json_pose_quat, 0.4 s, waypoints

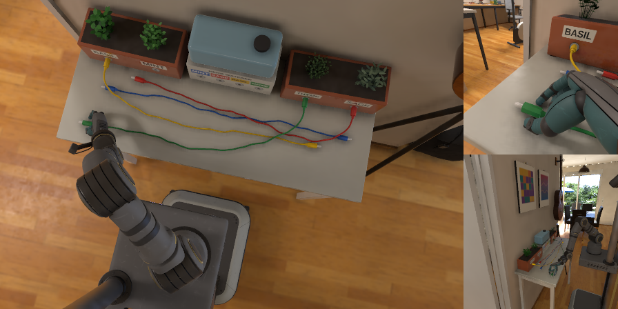R 367 380 12, -2 63 -78, 100 4 0, 15, tips 12 20 104, 12 59 105, 5 37 62. Base. Camera 211 -80 1138, 14 1 -99, 21 -98 2
{"arm": {"position": [0.367, 0.380, 0.012], "rotation": [0.239, -0.654, -0.680, -0.230], "gripper": 0.015, "thumb": [0.012, 0.020, 0.104], "index": [0.012, 0.059, 0.105], "middle": [0.005, 0.037, 0.062]}, "base": [0.000, 0.000, 0.000]}

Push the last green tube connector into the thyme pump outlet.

{"arm": {"gripper": 0.005, "thumb": [0.013, 0.027, 0.104], "index": [0.013, 0.051, 0.105]}}
